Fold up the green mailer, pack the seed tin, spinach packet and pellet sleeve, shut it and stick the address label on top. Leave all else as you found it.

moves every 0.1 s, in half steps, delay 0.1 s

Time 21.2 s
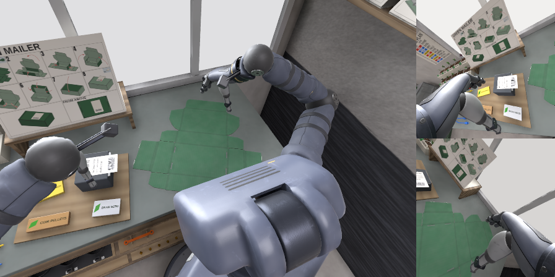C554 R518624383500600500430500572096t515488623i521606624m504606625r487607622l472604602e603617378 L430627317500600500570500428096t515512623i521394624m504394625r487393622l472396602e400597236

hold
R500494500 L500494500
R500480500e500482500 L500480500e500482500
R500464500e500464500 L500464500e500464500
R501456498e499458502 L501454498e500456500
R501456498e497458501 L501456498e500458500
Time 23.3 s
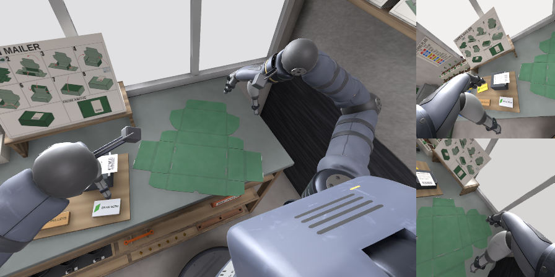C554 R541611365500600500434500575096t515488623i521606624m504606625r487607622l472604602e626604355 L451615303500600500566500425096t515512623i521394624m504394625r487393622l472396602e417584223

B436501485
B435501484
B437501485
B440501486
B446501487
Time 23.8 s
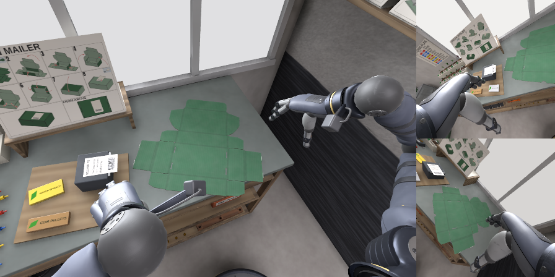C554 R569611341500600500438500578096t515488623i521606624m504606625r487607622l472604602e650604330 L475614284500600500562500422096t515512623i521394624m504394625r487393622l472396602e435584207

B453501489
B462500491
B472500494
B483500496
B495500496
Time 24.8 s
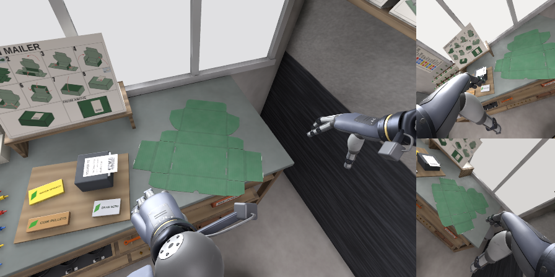C554 R590611331500600500447500585096t515488623i521606624m504606625r487607622l472604602e672604308 L491614285500600500553500415096t515512623i521394624m504394625r487393622l472396602e446584207

L502502507 B558497445
B560497442
B558497445
B552498451
B542498459
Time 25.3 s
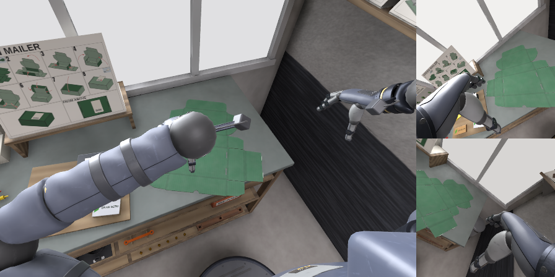C554 R603612355500600500466500594096t515488623i521606624m504606625r487607622l472604602e679604313 L496615331500600500534500406096t515512623i521394624m504394625r487393622l472396602e436584264

B531499470
B518499483
R498496493 L497496490
hold
hold
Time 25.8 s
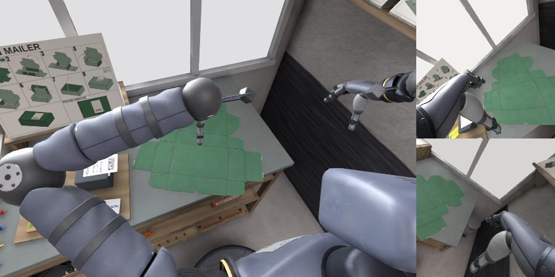C554 R610612363500600500474500596096t515488623i521606624m504606625r487607622l472604602e682604315 L501615347500600500526500403096t515512623i521394624m504394625r487393622l472396602e435584290

hold
hold
hold
hold
hold
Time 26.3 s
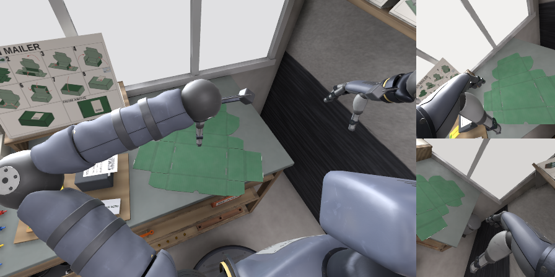C554 R609611362500600500474500596096t515488623i521606624m504606625r487607622l472604602e682604316 L501614347500600500526500404096t515512623i521394624m504394625r487393622l472396602e435584289

hold
hold
hold
Li499500500m500513500r500505501
Li497500500m500539491r500528499l501515506
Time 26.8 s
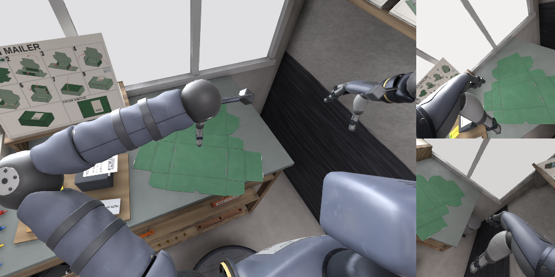C554 R609611362500600500474500596096t515488623i521606624m504606625r487607622l472604602e682604316 L501615347500600500526500404096t515512623i521394624m504394625r487393622l472396602e435584289

Li495500500m501557468r501560478l505546502
Li495500500m502547454r502559452l507563478
Lm502523459r504535447l506548454
Ll503520458
Lr500500488l500500479
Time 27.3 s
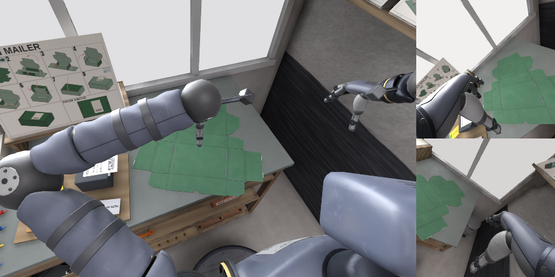C554 R609611362500600500474500596096t515488623i521606624m504606625r487607622l472604602e682604316 L501614346500600500526500404072t515512623i515395624m506456576r490460569l479463567e435584289

Lr500500497l500498494
Ll500499497
Ll501500498
hold
Ll501500499
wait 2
L499500502500502500500
L502502507498506499500
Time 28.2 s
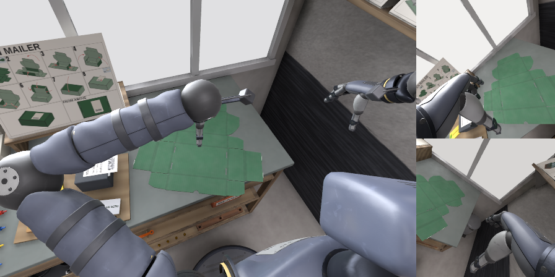C554 R609611362500600500474500596096t515488623i521606624m504606625r487607622l472604602e682604316 L501614347500600500526500403072t515512623i515395624m506456574r490460566l479460560e435584289

L502502511496512501500e501516509
L502504518494518500500e502526513
L502508524492522499500e502528513
L502510530492528499500e503536516
L499510534492532497500e503542516
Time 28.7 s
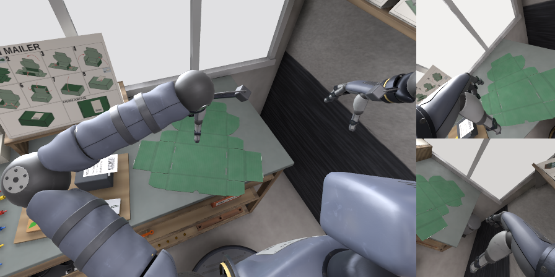C554 R609611362500600500474500596096t515488623i521606624m504606625r487607622l472604602e682604315 L501616351500600494510494401072t515512623i515395624m506456574r490460566l479460560e435589292

L496514537493534495500e502546513
L492520542495536496500e504552514
L486526546498538495500e504560512
L481532548500540494500e506564508
L474540550503540492500e506564506
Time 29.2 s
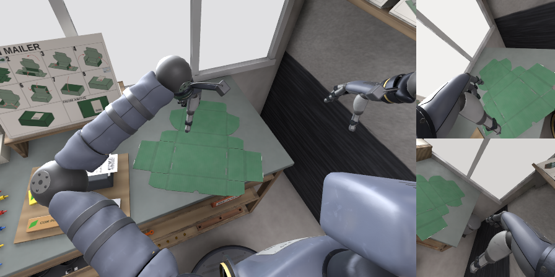C554 R609611362500600500474500596096t515488623i521606624m504606625r487607622l472604602e682604316 L499621362501599489475489404072t515512623i515395624m506456574r490460566l479460560e437603296

L467548550505538493500e508566503
L462556548507536492500e509570499
L459562545511534493500e510570495
L456570540513532494500e510568491
L454576535513528494500e510562489
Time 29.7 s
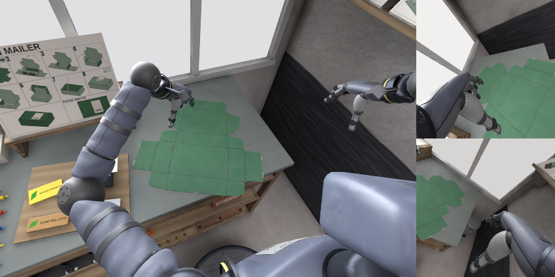C554 R609611362500600500474500596096t515488623i521606624m504606625r487607622l472604602e682604315 L489636376505600494443498418072t515512623i515395624m506456574r490460566l479460560e439621297

L453578530513522494500e511560487
L455578525512520496500e512554485
L458576517512516496500e510548484
L462572510511512498500e510544482
L466564505511510500500e508536484
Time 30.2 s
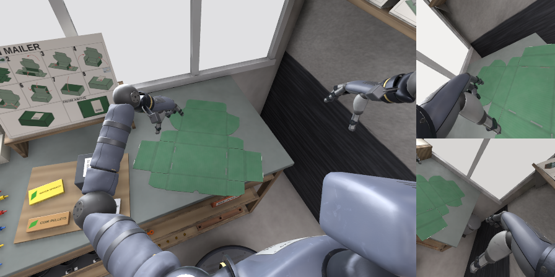C554 R609611362500600500474500596096t515488623i521606624m504606625r487607622l472604602e681605316 L477658383510599504428510431072t515512623i515395624m506456574r490460566l479460560e443637294

L473552503508508501500e507528487
L478542501504506499500e507522492
L487526500504504499500
L494512500
L498502499
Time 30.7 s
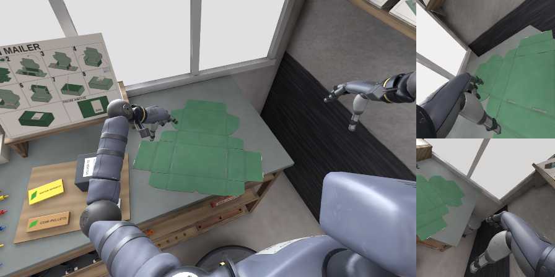C554 R609611362500600500474500596096t515488623i521606624m504606625r487607622l472604602e681604316 L471670384511599509424514436072t515512623i515395624m506456574r490460566l479460560e445644291

hold
hold
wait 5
Ri499500500m500496500
Ri497500500m500476497r500484501l500495502
Ri496500500m501449480r500456492l502471507
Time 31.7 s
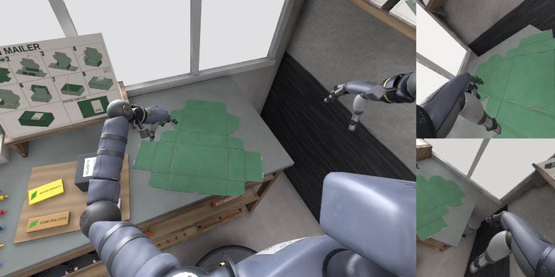C554 R609611362500600500474500596096t515488623i520606624m504599625r487603622l472603603e682604316 L471670384511599509424514436072t515512623i515395624m506456574r490460566l479460560e444644290

Ri495500500m502445456r502438465l506442491
Rm502465456r503452448l507441463
Rm501487473r503478457l505466455
Rl501493468
Rm500499495r500500495l500501489
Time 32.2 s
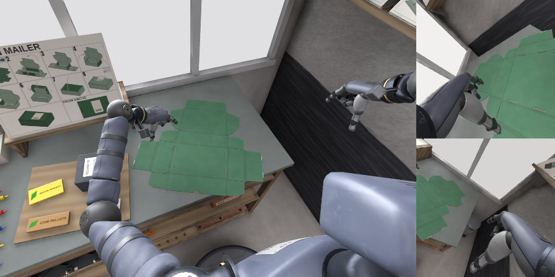C554 R609611362500600500474500596072t515488623i515605624m506544579r490540570l479539565e682604316 L471670384511599509424514436072t515512623i515395624m506456574r490460566l479460560e444644290

Rr500500496l501500495
hold
Rl500500498
Rl500500499
hold
R497502501
R490506509501496498500
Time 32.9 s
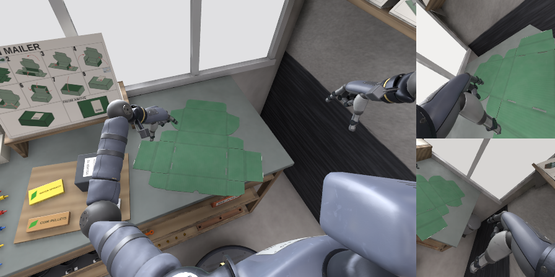C554 R609611362500600500474500596072t515488623i515605624m506544575r490540566l479539560e682604316 L471670384511599509424514436072t515512623i515395624m506456574r490460566l479460560e444644290

R477516522503492499500
R462528535503488497500e474520537
R446540545505486498500e462536552
R431554550505482498500e454550558
R421566550507478498500e447560555
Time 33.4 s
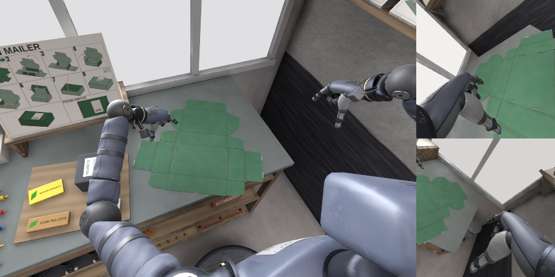C554 R601617369502600502465498594072t515488623i515605624m506544574r490540566l479539560e676609324 L471670384511599509424514436072t515512623i515395624m506456574r490460566l479460560e445644290

R409578548506478500500e439574553
R401588539508478503500e427590544
R396596529507478505500e424600530
R398598517506480506500e421604514
R401598505506484506500e422604500
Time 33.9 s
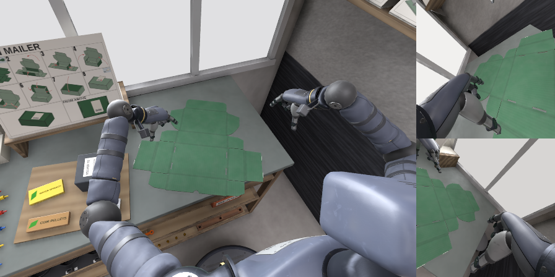C554 R576640381500600507447494584072t515488623i515605624m506544574r490540566l479539560e657631337 L471670384511599509424514436072t515512623i515395624m506456574r490460566l479460560e444644290

R408592495506486506500e426600487
R420582487504488506500e432590476
R432570482502492505500e440576470
R447554483502496505500e451560470
R462540487502496505500e467544473
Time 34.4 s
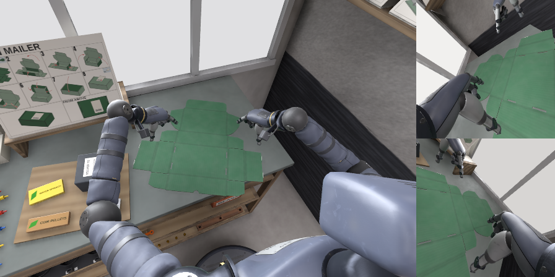C554 R552664380493599510437488577072t515488623i515605624m506544574r490540566l479539560e637656333 L471670384511599509424514436072t515512623i515395624m506456574r490460566l479460560e444644290

R478524490e481526483
R491512495
hold
R500500500 L500500500
hold
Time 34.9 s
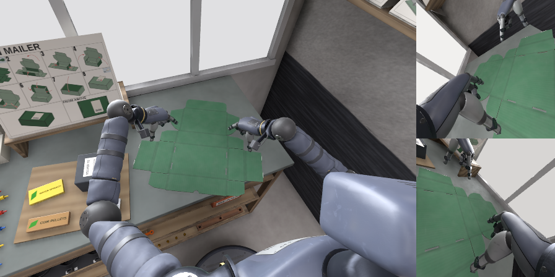C554 R546670378491599511436486576072t515488623i515605624m506544574r490540566l479539560e632663329 L471670384511599509424514436072t515512623i515395624m506456574r490460566l479460560e445644290

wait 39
R494528504495500496500 L505528504496500505500
R490556509492500493500 L512558508493500508500
R489568513490500492500 L516570510492500510500
R489568513490500492500 L514568509492500510500
R488564511492500493500 L514566509492500510500
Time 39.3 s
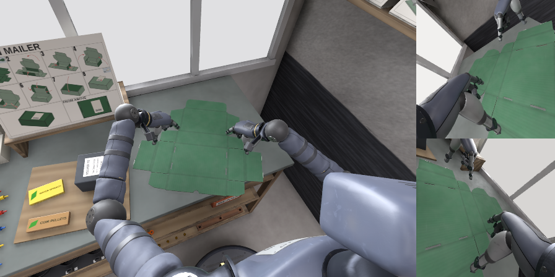C554 R544680379495600505435493576072t515488623i515605624m506544574r490540566l479539560e630665328 L473680385506600505424507436072t515512623i515395624m506456574r490460566l479460560e448646292

R490562509492500493500 L513562507493500508500
R494548506 L509548505496500505500
R499534502 L504534501
R501526498 L501526498
R501524498 L500522500
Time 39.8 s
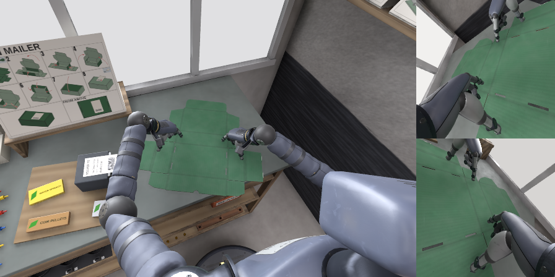C554 R542695381500600500435500576072t515488623i515605624m506544574r490540566l479539560e627668326 L475696387500600499424500436072t515512623i515395624m506456574r490460566l479460560e453650295

R500514500 L500514500
R500506500
hold
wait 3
Rt500501500 Lt500499501i501500500
Ri501500500
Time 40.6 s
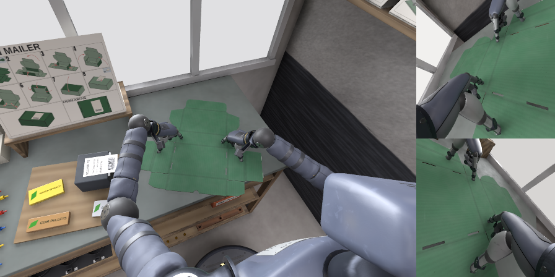C554 R542697381500600500435500576073t515487623i515606624m506544574r490540566l479539560e627668326 L475697387500600500424500435073t515513623i515395624m506456574r490460566l479460560e454650295

hold
Rt501502501 Lt500498501
hold
hold
hold
Ri500499500 Li500501500
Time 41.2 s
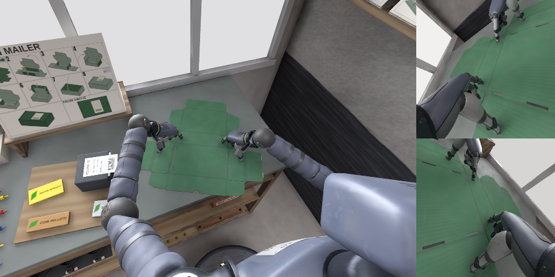C554 R542697381500600500435500576072t515487623i515606623m506544574r490540566l479539560e627668326 L475697387500600500424500435072t515512623i515394623m506456574r490460566l479460560e454650295

Ri500498501 Li500503501
Ri500496501 Li500504501
Ri500495501 Li500505501
Li500506502
Ri501495502 Li501506502
Ri501494502 Li501508503
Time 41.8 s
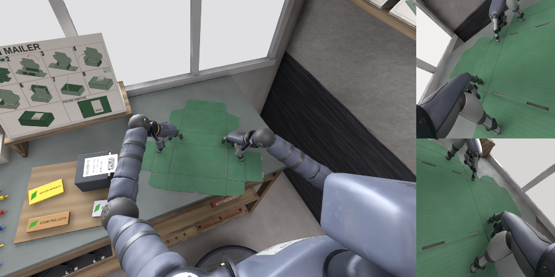C554 R542697381500600500435500576072t515487623i515604624m506544574r490540566l479539560e627668326 L475697387500600500424500435072t515513623i515396624m506456574r490460566l479460560e454650295

Rt501503501i501492502 Li501508502
Rt500503501 Lt500497501i500509502
Ri500492502
Ri500492502
Ri500491502 Li501508502
Ri500491502 Lt501497501i501508502
Ri501490502 Li501509502
Ri501491502 Li501509502
Li501509502
Rt501503501
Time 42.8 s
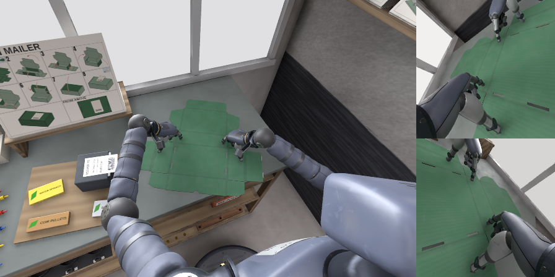C554 R542697381499600501435499576068t515488623i515599625m506544574r490540566l479539560e627668325 L475697387501600501424501435068t515512623i516401625m506456574r490460566l479460560e454650295

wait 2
R507510505496498499500 L501510496497496501500
R512510513496494499500 L506510496497492501500
R519510524499490497500 L513512494497488501500
R525512532499486497500t499502500 L518512491497486501500
R529512538497484497500t498501500i498495501 L523512489497484503500t501499500
